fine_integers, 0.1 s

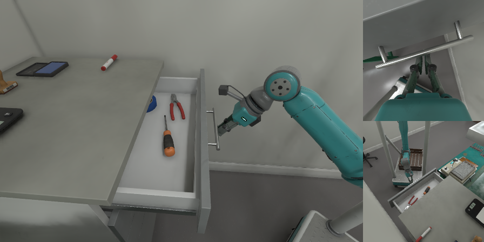R 799 126 785, 46 27 -85, 50 -87 0, 5. Camera 566 496 1189, 58 -49 -66, -65 -76 0
79899,12598,78536,-27915,-7483,-7951,504

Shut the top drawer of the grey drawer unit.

81539,14096,78616,-27892,-7469,-8012,0
